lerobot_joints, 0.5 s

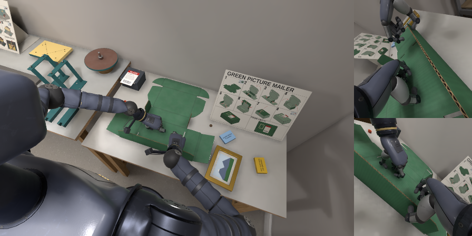R joints 12 42 -58 119 -6 -63 62, 413 -128 56, 13 2 -99, 98 17 13, 23, tips 17 20 107, 17 72 107, 6 44 74, -10 40 66, -21 39 59. L joints 59 24 -102 76 95 -22 -53, 488 -3 0, 15 -7 -99, -3 100 -8, 22, tips 16 -21 105, 17 -73 108, 6 -44 74, -10 -40 66, -21 -39 60. Torso joints 809. Base. Camera 81 -221 885, 51 13 -85, 32 -95 4
{"right_j1.pos": 12.4, "right_j2.pos": 41.7, "right_j3.pos": -58.3, "right_j4.pos": 119.4, "right_j5.pos": -6.4, "right_j6.pos": -63.3, "right_j7.pos": 61.7, "right_grip.pos": 24, "right_thumb_x.pos": 16.8, "right_thumb_y.pos": 19.7, "right_thumb_z.pos": 106.8, "right_index_x.pos": 16.7, "right_index_y.pos": 72.3, "right_index_z.pos": 107.3, "right_middle_x.pos": 6.3, "right_middle_y.pos": 43.5, "right_middle_z.pos": 73.9, "right_ring_x.pos": -9.7, "right_ring_y.pos": 40.0, "right_ring_z.pos": 66.1, "right_little_x.pos": -21.1, "right_little_y.pos": 39.1, "right_little_z.pos": 59.2, "left_j1.pos": 58.6, "left_j2.pos": 23.9, "left_j3.pos": -102.4, "left_j4.pos": 75.9, "left_j5.pos": 95.3, "left_j6.pos": -22.1, "left_j7.pos": -53.3, "left_grip.pos": 23, "left_thumb_x.pos": 16.2, "left_thumb_y.pos": -21.3, "left_thumb_z.pos": 105.3, "left_index_x.pos": 16.6, "left_index_y.pos": -72.6, "left_index_z.pos": 107.5, "left_middle_x.pos": 6.1, "left_middle_y.pos": -43.6, "left_middle_z.pos": 74.1, "left_ring_x.pos": -9.7, "left_ring_y.pos": -39.9, "left_ring_z.pos": 66.1, "left_little_x.pos": -21.5, "left_little_y.pos": -38.9, "left_little_z.pos": 59.6, "t1.pos": 808.8, "forward.pos": 0.0, "left.pos": 0.0, "turn_left.pos": 0.0}

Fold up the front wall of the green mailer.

{"right_j1.pos": 8.2, "right_j2.pos": 38.4, "right_j3.pos": -56.1, "right_j4.pos": 111.6, "right_j5.pos": -24.0, "right_j6.pos": -51.6, "right_j7.pos": 69.5, "right_grip.pos": 19, "right_thumb_x.pos": 17.1, "right_thumb_y.pos": 24.7, "right_thumb_z.pos": 104.8, "right_index_x.pos": 16.4, "right_index_y.pos": 72.3, "right_index_z.pos": 107.3, "right_middle_x.pos": 6.3, "right_middle_y.pos": 43.6, "right_middle_z.pos": 74.7, "right_ring_x.pos": -9.7, "right_ring_y.pos": 40.6, "right_ring_z.pos": 66.2, "right_little_x.pos": -20.8, "right_little_y.pos": 39.1, "right_little_z.pos": 59.5, "left_j1.pos": 54.8, "left_j2.pos": 23.7, "left_j3.pos": -100.2, "left_j4.pos": 73.4, "left_j5.pos": 99.0, "left_j6.pos": -21.9, "left_j7.pos": -60.1, "left_grip.pos": 28, "left_thumb_x.pos": 24.7, "left_thumb_y.pos": -15.6, "left_thumb_z.pos": 112.1, "left_index_x.pos": 16.4, "left_index_y.pos": -72.7, "left_index_z.pos": 107.6, "left_middle_x.pos": 6.1, "left_middle_y.pos": -43.7, "left_middle_z.pos": 73.8, "left_ring_x.pos": -9.8, "left_ring_y.pos": -40.0, "left_ring_z.pos": 65.8, "left_little_x.pos": -21.4, "left_little_y.pos": -38.9, "left_little_z.pos": 59.7, "t1.pos": 807.4, "forward.pos": 0.0, "left.pos": 0.0, "turn_left.pos": 0.0}
